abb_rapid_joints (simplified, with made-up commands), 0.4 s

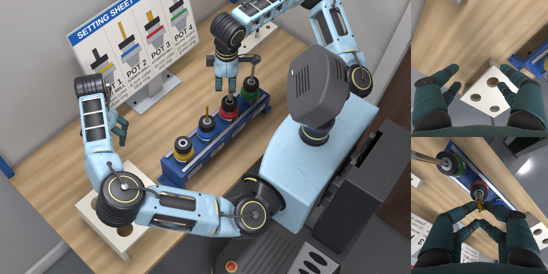R joints 119 36 -93 116 117 -93 -49, 362 -80 260, 0 0 -100, -62 78 0, 9, tips 18 -11 130, 19 14 131, -19 5 130, -19 -5 130. L joints 116 41 -113 83 -70 87 -108, 537 230 202, 0 0 -100, -83 -56 0, 70, tips 19 43 131, 19 -43 131, -19 -43 131, -19 43 131. Torso joints 631. Base. Camera -91 585 1301, 32 -41 -86, -78 -62 0
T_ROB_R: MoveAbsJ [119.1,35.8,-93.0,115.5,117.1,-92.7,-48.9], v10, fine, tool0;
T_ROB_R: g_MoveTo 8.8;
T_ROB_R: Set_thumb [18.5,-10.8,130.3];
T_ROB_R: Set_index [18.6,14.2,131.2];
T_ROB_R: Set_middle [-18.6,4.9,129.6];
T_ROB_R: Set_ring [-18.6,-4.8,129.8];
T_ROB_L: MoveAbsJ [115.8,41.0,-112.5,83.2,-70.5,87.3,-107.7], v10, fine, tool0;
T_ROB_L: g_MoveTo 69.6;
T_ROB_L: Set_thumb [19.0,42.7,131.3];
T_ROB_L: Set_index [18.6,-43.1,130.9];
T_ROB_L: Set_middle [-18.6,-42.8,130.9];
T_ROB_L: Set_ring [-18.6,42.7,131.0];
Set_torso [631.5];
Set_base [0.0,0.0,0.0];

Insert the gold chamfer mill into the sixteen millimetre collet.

T_ROB_R: MoveAbsJ [118.0,35.6,-93.8,116.1,115.7,-91.5,-48.6], v30, fine, tool0;
T_ROB_R: g_MoveTo 0.0;
T_ROB_R: Set_thumb [18.7,9.3,120.1];
T_ROB_R: Set_index [18.6,-21.7,108.2];
T_ROB_R: Set_middle [-18.6,-23.2,109.3];
T_ROB_R: Set_ring [-18.6,24.4,109.4];
T_ROB_L: g_MoveTo 69.5;
T_ROB_L: Set_index [18.6,-42.9,130.9];
T_ROB_L: Set_middle [-18.6,-44.0,130.8];
T_ROB_L: Set_ring [-18.6,43.2,131.1];
